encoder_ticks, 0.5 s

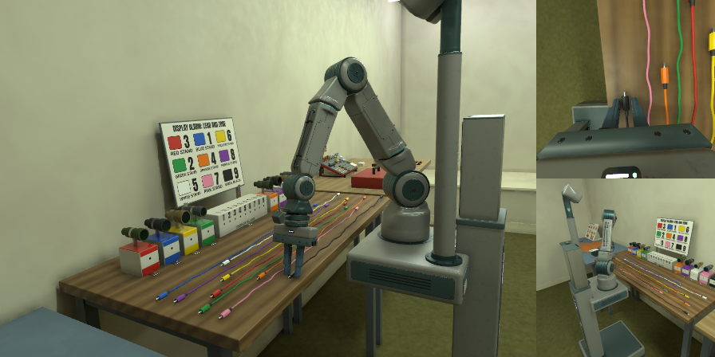R joints -36 24 24 131 -4 15 -31, 257 372 14, -1 26 -97, 100 5 0, 20. Torso joints 485. Base. Camera -228 1177 440, 55 -81 -18, -83 -55 -5
1636,2319,2325,3533,2003,2223,1691,20,485,0,0,2048

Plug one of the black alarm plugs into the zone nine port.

1632,2322,2322,3530,2002,2227,1694,3,485,0,0,2048
